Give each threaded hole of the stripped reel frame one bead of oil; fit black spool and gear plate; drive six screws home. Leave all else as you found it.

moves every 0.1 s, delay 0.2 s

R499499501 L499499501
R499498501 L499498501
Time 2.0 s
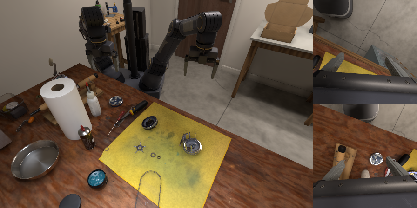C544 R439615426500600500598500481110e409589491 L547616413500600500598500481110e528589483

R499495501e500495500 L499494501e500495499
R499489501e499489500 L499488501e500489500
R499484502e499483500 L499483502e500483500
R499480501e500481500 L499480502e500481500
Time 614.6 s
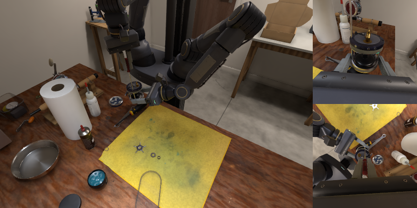C544 R472594394510599497406508467011e486538472 L475635401410534525527500596069e573552400

R500496502498478501500
R501497502495453502500
R501498502494442501500
R501499503494440501500
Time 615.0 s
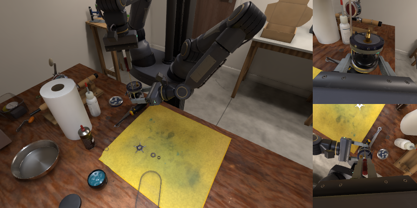C544 R472593394509600498402509484011e487539471 L475634401409534525527501596069e573552400

R500499503494440501500e488495503
R500499504494440502500
R500499503494440502500
R500499503495441502500
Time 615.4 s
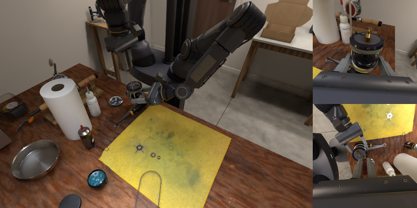C544 R473593394510599497448503414011e481536473 L475635401409534525527501596069e573552400

R499499503495440501500
R499499503494440501500
R499499503494440501500
R499500503494439502500
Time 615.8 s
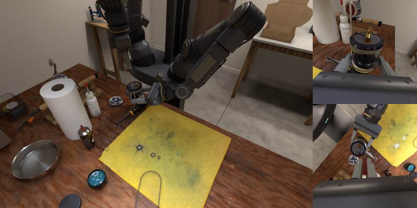C544 R473593395509600498535495407011e474534474 L475635401409534525527501596069e573552400

R498500503494440502500e488499500
R498499502494440502500
R498499502494440502500
R498499501495441502500
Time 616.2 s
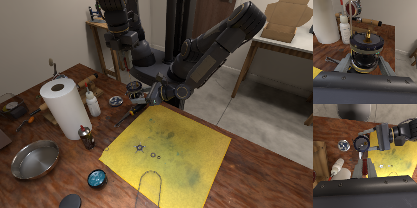C544 R472593395509600497594490469011e468533476 L475635401409534525527501596069e573552400

R498499501495439502500
R498500500494440501500
R499499500494440501500e488502498
R499499500494439502500
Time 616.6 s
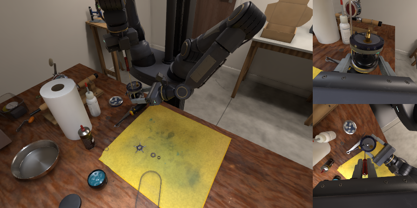C544 R471593395509600498583494555011e462533475 L475635401409534525527501596069e573552400

R500499500494439502500
R499500500494440501500
R500499501494440501500
R501499501494441502500
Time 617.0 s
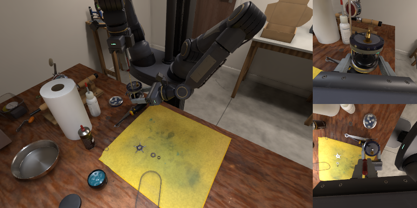C544 R471593394509600497509502600011e456534474 L475635401409534525527501596069e573552400

R501499501494441502500e493504495
R501499500495440502500
R502499501495440501500
R501499501495444501500
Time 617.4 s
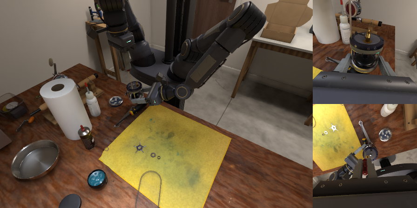C544 R471593394509600497428509569011e451535473 L475635401409534525527501596069e573552400

R500499502496465501500
R500499502498487500500
hold
hold
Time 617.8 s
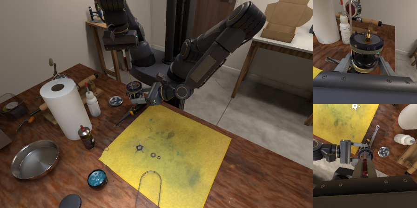C544 R472593394509600498400509502011e447537471 L475635401409534525527501596069e573552400

R500503501
R501505501500504500500
R500504502502525499500
R499502502505547499500
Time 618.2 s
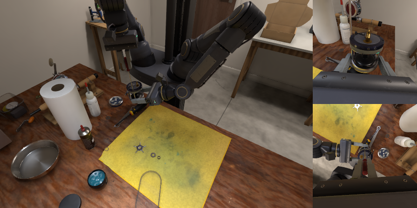C544 R472593394510600497400510499011e447537471 L475635401409534525527501596069e573552400

R498501502506558499500
R498501503506561498500
R499501503505560498500e513494504
R499501503506561499500
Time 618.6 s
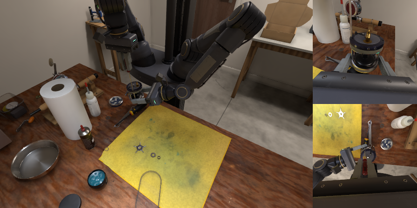C544 R472594394509600498416509554011e450536472 L475635401409534525527500596069e573552400

R500502503506561499500
R500502503505561498500
R499501504505562498500
R500501504506561499500
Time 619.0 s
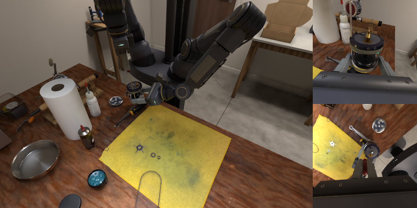C544 R471594394509600498489503599011e455534474 L475635401409534525527500596069e573552400

R501501503506561499500e517499500
R501502503506562499500
R501501503506560498500
R501501502506561498500
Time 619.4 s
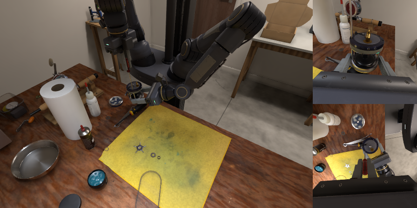C544 R472594395510600497572495570011e460533475 L475635401410534525527500596069e573552400

R501502502506560499500
R501502502506560499500e519501498
R501501502506562499500
R501501501506561499500
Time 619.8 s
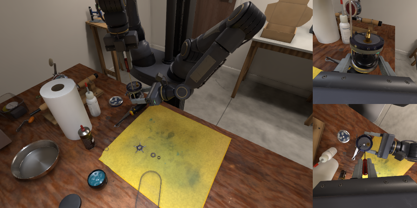C544 R472594395510599497599490489011e466533476 L475635401410534525527500596069e573552400

R501502501506561498500
R500502501506561498500
R500501500506561499500
R500501500506560499500e519507494
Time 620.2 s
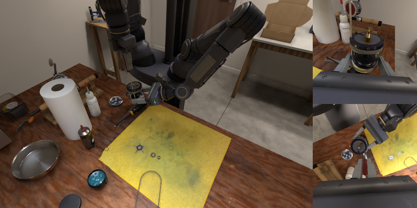C544 R473594395510599497552492415011e473533475 L475635402410534525527500596069e573552400

R500502500506560498500
R500502501506561498500
R499501501506560498500
R499501501506561498500
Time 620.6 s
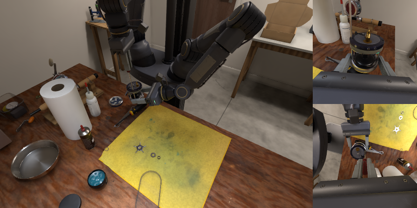C544 R473594394510599497465500406011e480535474 L475635401410534525527500596069e573552400

R499502501506561498500e517509492
R499501501506556499500
R499498502504537499500
R499496502501510500500
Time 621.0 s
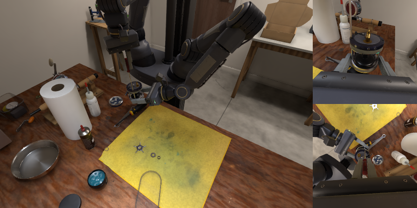C544 R472594394510599497406508467011e486538472 L475635401409534525527500596069e573552400

R500496502498478501500
R501497502495454501500
R501499502494443501500
R501499503494440501500
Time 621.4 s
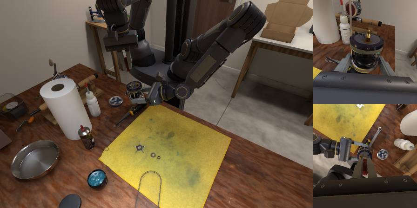C544 R472593394509600498402508484011e487539471 L475634401409534525527501596069e573552400

R501499503494439502500e488495503
R500499503494441502500
R500499504495440502500
R499499504495441501500
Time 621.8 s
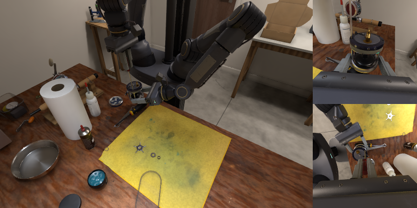C544 R473593394509600497449502414011e481536473 L475635401409534525527501596069e573552400

R499499503494439501500
R499499503494441501500
R499499503494439502500e487498501
R499499503494439502500
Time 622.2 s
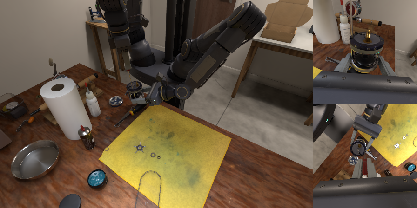C544 R473593395510599498534494406011e474533475 L475635401409534525527501596069e573552400

R499499502494441502500
R498499502495441502500
R497500502495440502500
R498499501494441501500
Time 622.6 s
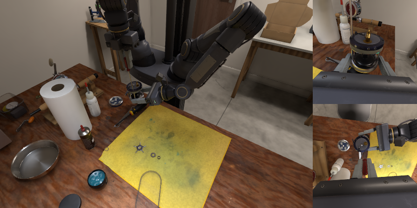C544 R472593395509600497595490470011e468532476 L475635401409534525527501596069e573552400

R498499501494440501500e488501498
R498500501494441502500
R499500500494439502500
R499499500494439501500
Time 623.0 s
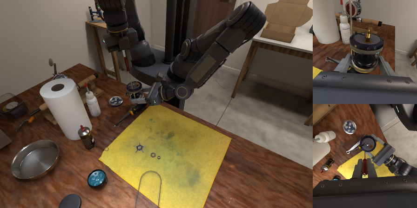C544 R471593395510600497583493555011e462533475 L475635401409534525527501596069e573552400

R499499500494440501500
R500499500494440502500
R501499500494441502500e492504496
R501499500494440502500
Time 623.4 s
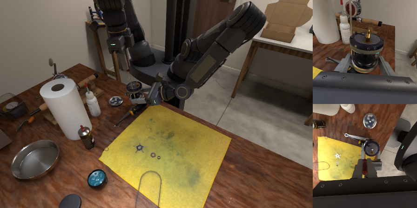C544 R471593395510599497509502600011e456534474 L475635401409534525527501596069e573552400

R501499500494439501500
R501499501494439502500
R501499501494439502500
R501499501495444501500
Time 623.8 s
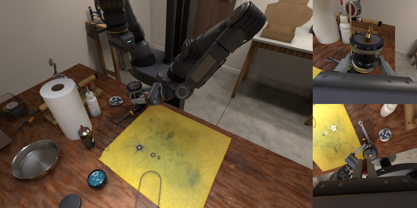C544 R472593394509600497429509570011e451535473 L475635401409534525527501596069e573552400

R500500501497464501500
hold
hold
hold
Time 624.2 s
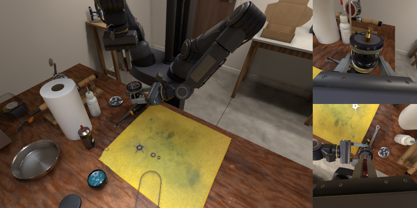C544 R472593394509600498400509501011e447537471 L475635401409534525527501596069e573552400

R500499502
hold
R501502502500499500500
R501505502500503499500
R499504502502524499500
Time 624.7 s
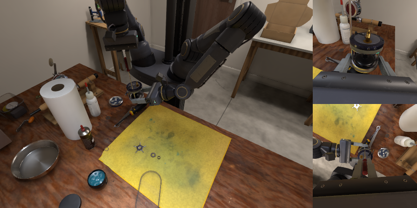C544 R472593394509600497400509500011e447537471 L475635401409534525527501596069e573552400

R498502502504547499500e511495502
R499501502506559499500
R499501502506560498500
R498502503506561498500
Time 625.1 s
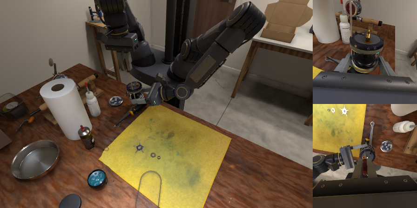C544 R472594394509600497411510544011e449536472 L475635401410534525527500596069e573552400

R498502503506560499500
R499502503506561499500
R500501503506562499500
R500501504506560499500e516497503
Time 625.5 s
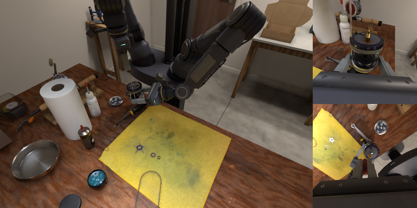C544 R471594394510599498479505598011e454534473 L475635402410534525527500596069e573552400

R500502504506560498500e516497502
R500502503506561498500
R501502503506562499500
R501502503506561499500
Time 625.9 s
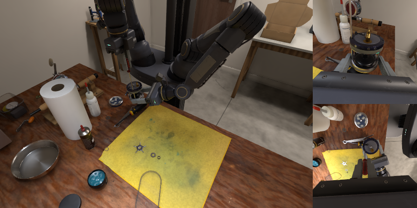C544 R472594395510599497562496578011e459533475 L475635402410534525527500596069e573552400

R501501503506561498500
R501501502506561498500
R502502502507561498500e519502497
R502502501507561498500
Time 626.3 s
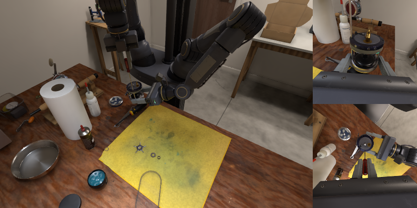C544 R472594395510599497600490500011e465532476 L475635402409534525527500596069e573552400

R502501501506561498500
R501501501506561498500
R501501501506560498500
R501502500506561498500
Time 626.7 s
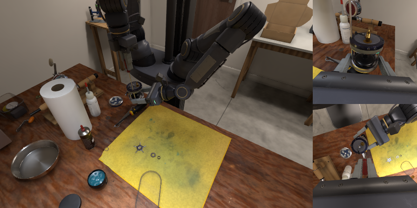C544 R473594395510599497561492421011e472533475 L475635401409534525527500596069e573552400

R501502500506560498500e518507494
R500502501506560498500
R500501500506562498500
R499501500506561498500
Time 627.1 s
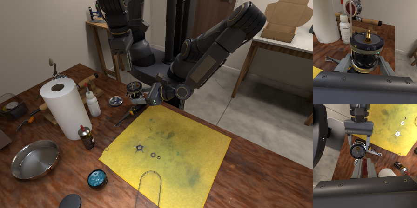C544 R473594394509600497478499403011e479535474 L475635401409534525527500596069e573552400

R499502501506561498500
R499502501506560498500e517509493
R499501501505556498500
R499498501503535499500
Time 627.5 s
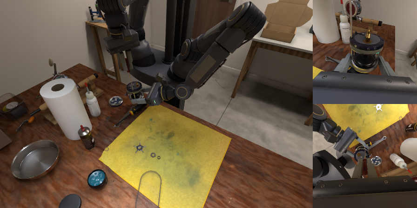C544 R472594394510599497410508458011e485537472 L475635401409534525527500596069e573552400

R499496502501509500500
R500496502498478501500
R501498502495454501500
R501499502494442501500
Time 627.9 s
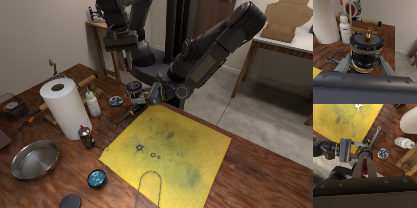C544 R472593394509600498401509492011e489539471 L475634401409534525527501596069e573552400

R500499503494441501500
R501499503494441502500e488496503
R500499503494441502500
R500499504494440502500
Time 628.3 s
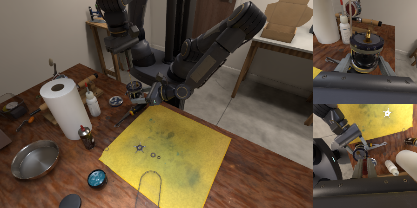C544 R473593394510599497440504420011e483536473 L475635401409534525527501596069e573552400

R500499504495441501500
R499499503495441501500
R499499503494439502500e487497501
R499499503494440502500
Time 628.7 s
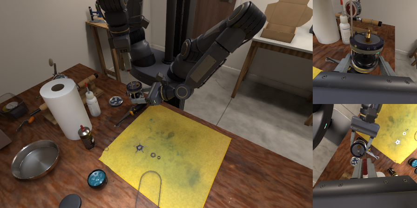C544 R473593395510599498525495403011e477534475 L475634401409534525527501596069e573552400

R499499503494441501500
R498499502494441501500
R497499502494440502500
R498500502494440502500
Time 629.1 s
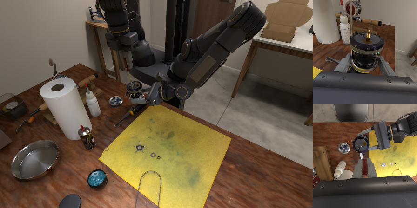C544 R472593395510599497590490459011e470533475 L475635401409534525527501596069e573552400

R498499501494441501500e488501498
R498499501494439501500
R499499500494440502500
R499499500494440502500
